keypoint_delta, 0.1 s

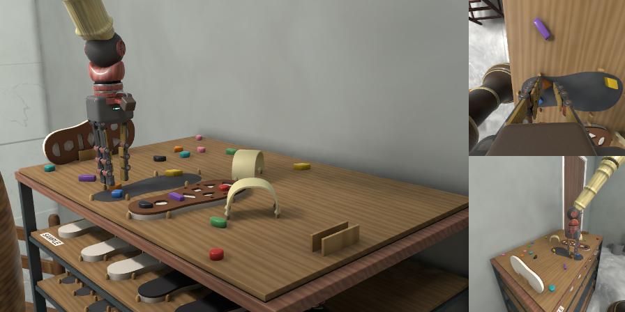R -277 318 1175, 0 100 0, 72 0 70, 31. Base. Camera 369, -1 24 97, 100 3 0

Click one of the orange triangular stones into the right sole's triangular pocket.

R501510500508501510490501493 B500500500
